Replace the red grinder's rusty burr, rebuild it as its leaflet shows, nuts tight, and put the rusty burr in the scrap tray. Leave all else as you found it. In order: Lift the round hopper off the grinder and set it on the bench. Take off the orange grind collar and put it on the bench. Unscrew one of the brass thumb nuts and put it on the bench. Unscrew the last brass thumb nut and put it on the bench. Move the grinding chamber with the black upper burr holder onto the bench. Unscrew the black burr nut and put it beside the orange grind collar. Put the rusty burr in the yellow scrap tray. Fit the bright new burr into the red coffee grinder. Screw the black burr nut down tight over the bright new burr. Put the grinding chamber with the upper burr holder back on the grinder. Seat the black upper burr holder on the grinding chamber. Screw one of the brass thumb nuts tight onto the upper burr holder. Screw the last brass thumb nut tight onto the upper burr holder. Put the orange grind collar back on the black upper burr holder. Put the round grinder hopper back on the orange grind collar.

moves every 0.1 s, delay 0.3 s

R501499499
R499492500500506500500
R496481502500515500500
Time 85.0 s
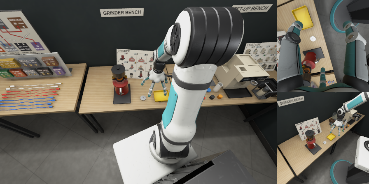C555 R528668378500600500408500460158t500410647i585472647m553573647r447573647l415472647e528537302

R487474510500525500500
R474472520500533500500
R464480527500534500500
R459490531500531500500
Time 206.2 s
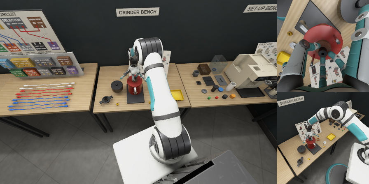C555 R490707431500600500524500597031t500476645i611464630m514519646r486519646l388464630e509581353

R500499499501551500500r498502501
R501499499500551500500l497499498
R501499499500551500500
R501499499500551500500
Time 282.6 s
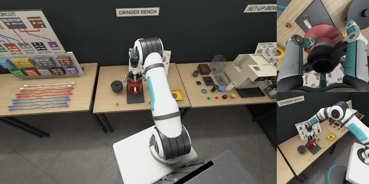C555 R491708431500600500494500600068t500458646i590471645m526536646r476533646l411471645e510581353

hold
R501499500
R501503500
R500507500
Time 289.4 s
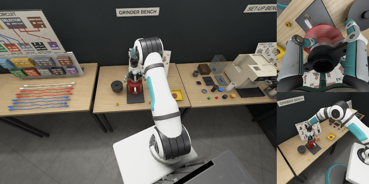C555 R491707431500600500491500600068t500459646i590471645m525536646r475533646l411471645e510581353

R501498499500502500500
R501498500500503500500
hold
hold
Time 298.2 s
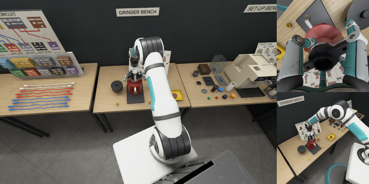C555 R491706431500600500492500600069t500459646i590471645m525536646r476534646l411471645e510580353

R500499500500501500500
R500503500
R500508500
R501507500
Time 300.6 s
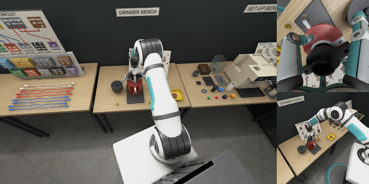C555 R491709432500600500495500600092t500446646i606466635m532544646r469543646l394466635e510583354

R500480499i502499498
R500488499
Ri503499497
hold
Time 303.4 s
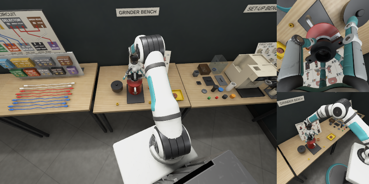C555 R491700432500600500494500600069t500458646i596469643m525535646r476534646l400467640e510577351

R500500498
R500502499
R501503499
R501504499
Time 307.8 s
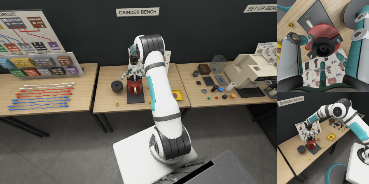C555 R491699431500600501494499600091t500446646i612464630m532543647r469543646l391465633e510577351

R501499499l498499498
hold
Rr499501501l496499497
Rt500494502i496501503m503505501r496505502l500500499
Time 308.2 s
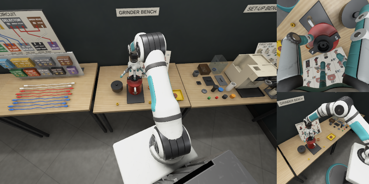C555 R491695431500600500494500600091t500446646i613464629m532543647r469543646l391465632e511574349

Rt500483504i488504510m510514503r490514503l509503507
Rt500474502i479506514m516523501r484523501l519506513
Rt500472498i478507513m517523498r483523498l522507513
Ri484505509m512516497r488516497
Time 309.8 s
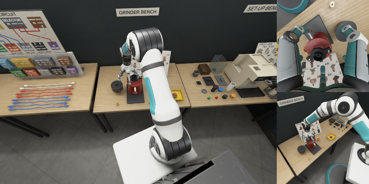C555 R476691417500600501481499598137t500424647i573477647m545562647r455562647l427476647e505566342

R468535466500488501500t500507500i490503500m494491500r506491500l511504500
R474545472499488501500t500508500i490503500m493491500r507491500l511504500
R481552479499489500500t500508500i489504500m493491500r507491500l511504500
R488556486500490500500t500508500i489504500m493491500r507491500l511504500
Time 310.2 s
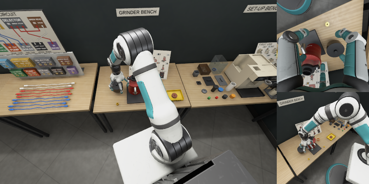C555 R458698400500600501465500594114t500431647i561480647m537551647r463551647l441480647e496564336

R493558491500491501500t500508500i489504500m493491500r507491500l511504500
R497555494500492501500t500509500i489503500m493491500r507491500l511503500
R499544497501495501500t500509500i489503500m493490500r507490500l511503500
R501529498501497501500t500510500i489504500m493490500r507490500l511503500
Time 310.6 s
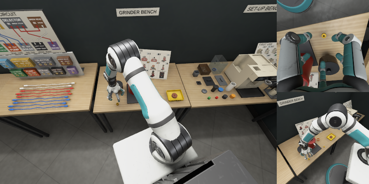C555 R451722392501600499450501587090t500441647i548485647m529540647r471540647l454485647e486576340

R501514499t500511499i494502499m496495499r503495499l505502499
Rt500511499i494502499m496495499r503495499l505502499
Rt500511500i495501500r502497500l504501500
Rt500508500i499500500m500499500r501500500l501500500
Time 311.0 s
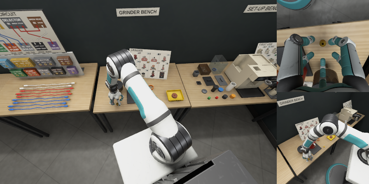C555 R450739390500600500444500583063t500453647i535489647m521529647r479529647l466489647e481590345

Rt500504499i493502498m496494498r505494498l507502498
Rt500501500i499501500m500499500r501499500l501501500
Rt500501500l499500500
Rt500507498i493502497m496494497r504494497l507502497
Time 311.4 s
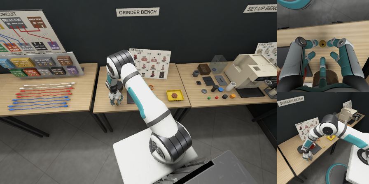C555 R449740390500600500444500583050t500466647i531490647m519526646r481526647l470490646e481591345

R502500500t500501500i499500500m500500501r500499500l500500501
R502508499t500503501i498501501m499499502r501498501l502501502
R501517499t500502501m500501502l499500502
R501522499t500501500i499500500m499499500r501500500l501500500
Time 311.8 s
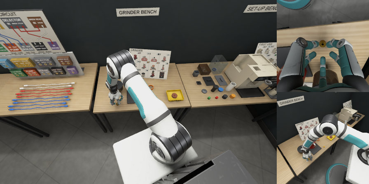C555 R450739391500600500444500583040t500470645i526492645m516522645r484522645l474492645e481591345

R501522499t500505498i492502497m495493497r505494497l508502497
R501519499t500501500i499500500m500499500r500500501l501500500
R501514499t500502499i498501499m498498499r501498499l502501499
R501508500t500504499i494502498m496495498r503495498l506502498
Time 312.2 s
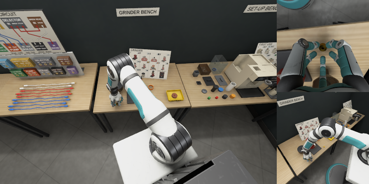C555 R450747390500600500444500583039t500471646i526492646m516522647r484522646l474492646e480596347

Rt500501501i499500501m499499501r501499501l501501501
Rt500504501i497501501m498497501r502497501l503501501
Rt500506501i499500502r501498502
R501500499t500509501i497501501m498497501r502497501l504501501
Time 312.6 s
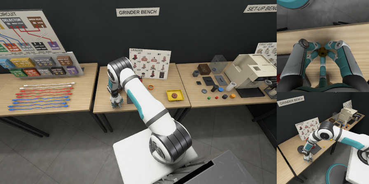C555 R450753390500600500444500583029t500475645i520493645m513517645r487517645l480493645e479602348

Rt500505500i496501500m497496500r503496500l504501500
Rt500499500i495502500m500500499r503496500l505502500
Rt500504498i496502498m497495497r503495497l505501498
Rt500509495i491503494m493491494r506492494l510503494
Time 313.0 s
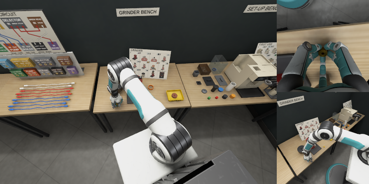C555 R449753390500600500444500583023t500481647i519494647m512516647r488516647l481494647e479602348

Rt500513494i485505491m490486492r509488491l515505491
R501498499
R501487499i486504492m491487492l513505492
R501472500500498500500
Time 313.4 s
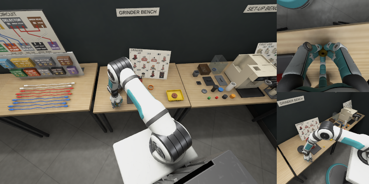C555 R449753390500600500444500583020t500482646i517494646m511515646r490514646l483494646e479602348

R502456501500490500500
R503446502500481500500
R505441505500477500500
R507441508499475500500
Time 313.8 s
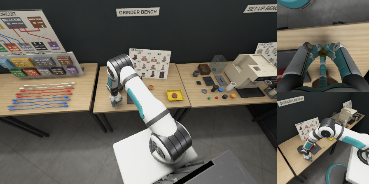C555 R450745390500600500442500581020t500483647i517495646m511515646r490514646l483494646e480597347

R509443512499472500500
R512445517500470500500
R516449524500468500500
R520454529500467499500
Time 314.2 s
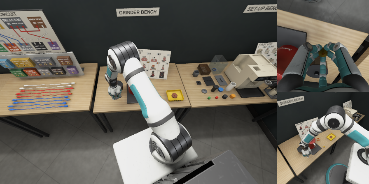C555 R452720393500600500417500556020t500483647i517495646m511515646r490514646l483494646e486579342

R525462536500466499500
R529470541500465500500
R531481545500466500500
R532489546500468499500
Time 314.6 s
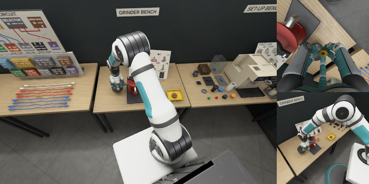C555 R459699404500600500401500510020t500483647i517495646m511515646r490514646l483494646e494568338

R529500541500473499500l512506492
R524507533500479500500
R515512519500486500500
R506511507501492500500
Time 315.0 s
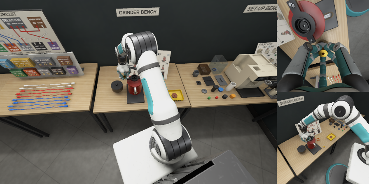C555 R472692424500600500408500462020t500483647i517495646m511515646r490514646l483494646e501571344

R501507500
R500501498501499500500
R500499499
hold
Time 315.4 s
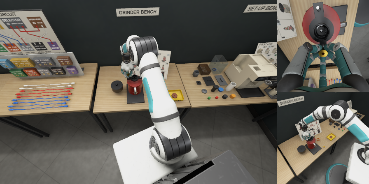C555 R477697431500600500416500445020t500483647i517495646m511515646r490514646l483495646e504578350

hold
hold
R501500499500498500500
R502502500500495500500
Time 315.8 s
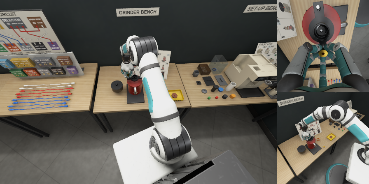C555 R477697431500600500417500445020t500483647i517495646m511515646r490514646l483495646e504578350

R502503500500488500500
R502503499500481501500
R501503499500474501500
R501503499500468500500
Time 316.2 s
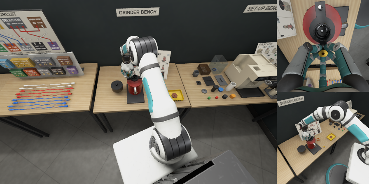C555 R477698431501600500420500440020t500483647i517495646m511515646r490514646l483495646e504579350

R500503499500464500500
R500503499500463500500
R501503499500465500500
R501502499500467500500i486503493m491486491r508488492l512506494
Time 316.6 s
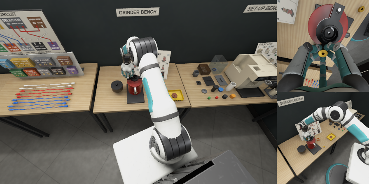C555 R477700431500600500452500412020t500483646i517495646m511515646r490514646l483495646e504580351

R501501499501476500500
R501500499501489500500
hold
hold
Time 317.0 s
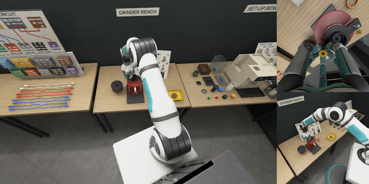C555 R477701431500600500501500400020t500483646i517495646m511515646r490514646l483495646e503580351

R501499500500507501500
R501499500500515501500
R501499499500530500500
R501500499500545500500
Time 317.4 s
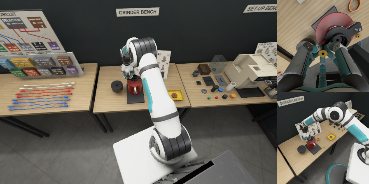C555 R477701431500600500505500400020t500483647i517495646m511515646r489514646l483494646e503580351

R501500499500552500500
R501500499500553500500
R501499499500552500500
R501499499500552501500
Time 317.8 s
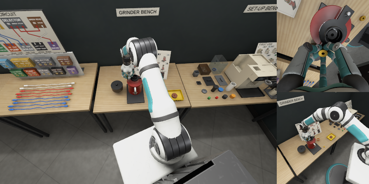C555 R477701431500600500454500411020t500483647i517494646m512515646r490515646l483495646e504580351

R501499499500553501500i487504492m489487491l512504493
R501499499500553500500
R501499499500552500500
R501499500500552500500
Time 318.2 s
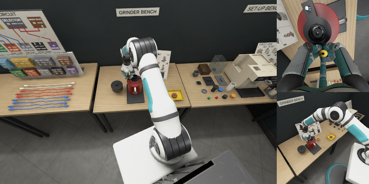C555 R477701431500600500405500470020t500483647i517494646m512515646r490515646l483495646e504580351

R501499500500553500500
R501499499500553500500
R501499499500552500500
R501499500500552500500
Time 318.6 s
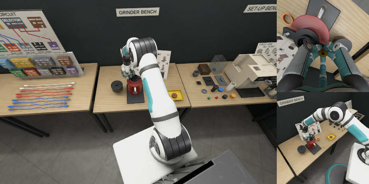C555 R477701431500600500412500547020t500483647i517494646m511515646r490514646l483495646e504580351

R501499500500553500500t501511494i487505493r507487493l512504493
R501499499501553501500
R500499499501553501500
R501499500500553501500
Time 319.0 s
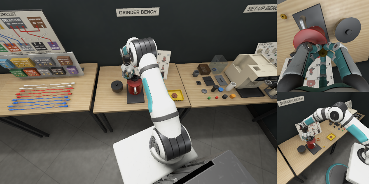C555 R477701431501600500471501596020t500482647i517493646m512514646r491515646l484496646e503581351

R501499500500553500500
R501499500500552500500
R501499500500552500500
R501499500500553500500
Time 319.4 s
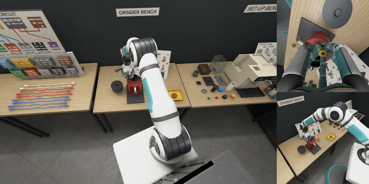C555 R477702431500600500549500587020t500482647i517494646m511515646r490514646l483494646e504580351

R501499500501553500500t501512493i488506493r505488492l513504493
R501499500501553501500
R501499500500553501500
R501498500500553500500
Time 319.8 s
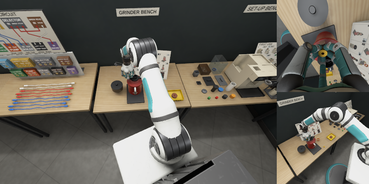C555 R477702431500600500596500527020t500482647i517494646m511515646r490514647l483494646e503581351

R501498499500552500500
R501499499500552500500t501511494i488503493m490489491r509487492l513505492
R501499499500543500500t501511494m488491492
R501499499500523501500
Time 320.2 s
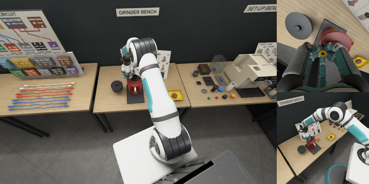C555 R477701431500600500587500450020t500483646i517495646m512513646r489514646l483494646e504580351

hold
hold
R501498499501501500500t501509495i490502495m490492493r507490493l511504494
R501497499500502500500t500503498i496501498m496497498r503496498l504502498
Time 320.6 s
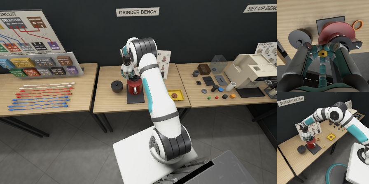C555 R477702431500600500553500415020t500483646i516495646m512514646r489514646l483494646e504580351

R501495499500497500500t500499500i501500500m501500500r500501500l499500500
R501492499500488500500
R501490499500471500500m500501500r500501500
R501492499500457500500t500499499i500500499m500501499r500500499l500500499
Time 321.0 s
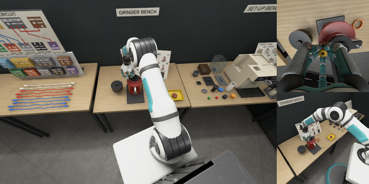C555 R477701431500600500552500415021t500482646i517495646m512514646r489515647l482494646e504580351

R501495499500450500500t500497499i502499499m501502499r499502499l498500499
R501498499500449500500t500494500i505497500m503505500r497504500l495499500
R501499500500449500500
R501500500500449500500
